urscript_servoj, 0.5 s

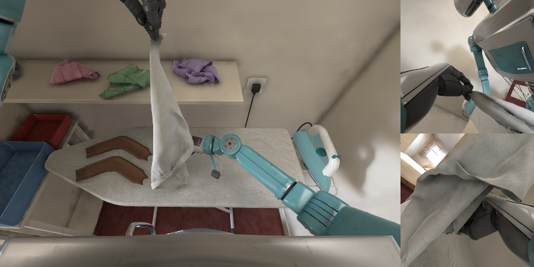R joints 24 10 -48 75 88 -33 -71, 418 93 1017, 17 55 -82, 25 78 57, 0, tips 15 38 123, 21 48 125, 5 40 121. L joints 84 23 -41 79 122 -104 -45, 389 81 1451, -13 -23 -97, 46 85 -26, 0, tips 15 -54 122, 21 -60 125, 5 -39 120. Torso joints 539. Base. Head 0 54. Camera 90 0 1586, 58 0 -81, 0 -100 0
servoj([0.4172, 0.1769, -0.8353, 1.3104, 1.5395, -0.5770, -1.2374]) # right
rq_move(255) # right
set_thumb([0.015, 0.038, 0.123]) # right
set_index([0.021, 0.048, 0.125]) # right
set_middle([0.005, 0.040, 0.121]) # right
servoj([1.4706, 0.3967, -0.7201, 1.3863, 2.1274, -1.8194, -0.7919]) # left
rq_move(255) # left
set_thumb([0.015, -0.054, 0.122]) # left
set_index([0.021, -0.060, 0.125]) # left
set_middle([0.005, -0.039, 0.120]) # left
set_torso([0.539])
set_base([0.000, 0.000, 0.0000])
set_head([-0.0010, 0.9498])

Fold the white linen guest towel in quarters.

servoj([0.3528, 0.1484, -0.7489, 1.2836, 1.7026, -0.6172, -1.4695]) # right
set_thumb([0.019, 0.065, 0.110]) # right
set_index([0.018, 0.027, 0.113]) # right
set_middle([0.005, 0.038, 0.119]) # right
servoj([1.6319, 0.2928, -0.8729, 1.0265, 2.1849, -1.9515, -1.0687]) # left
set_thumb([0.019, -0.077, 0.110]) # left
set_index([0.020, -0.040, 0.117]) # left
set_middle([0.005, -0.037, 0.119]) # left
set_torso([0.540])
set_base([0.000, 0.000, 0.0001])
